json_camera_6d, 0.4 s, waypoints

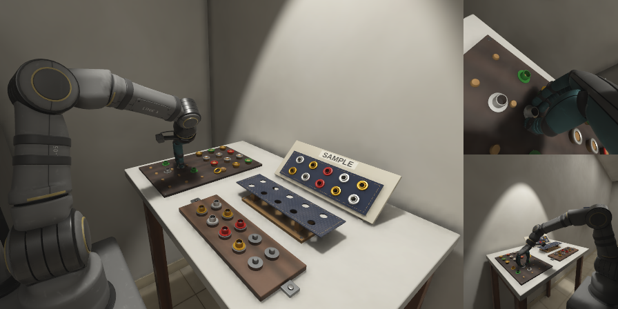R -168 29 838, 0 93 38, -36 -35 87, 19, tips 13 23 105, 18 55 106, 4 55 106. Base. Camera 359, 0 -93 -38
{"arm": {"position": [-0.168, 0.029, 0.838], "rotation": [-0.934, 0.136, -0.329, -0.356, -0.353, 0.865], "gripper": 0.019, "thumb": [0.013, 0.023, 0.105], "index": [0.018, 0.055, 0.106], "middle": [0.004, 0.055, 0.106]}, "base": [0.000, 0.000, 0.000]}

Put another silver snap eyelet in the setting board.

{"arm": {"position": [-0.167, 0.031, 0.839], "rotation": [-0.934, 0.139, -0.329, -0.357, -0.354, 0.864], "gripper": 0.000, "thumb": [0.013, 0.029, 0.104], "index": [0.018, 0.046, 0.104], "middle": [0.003, 0.049, 0.104]}, "base": [0.000, 0.000, 0.000]}
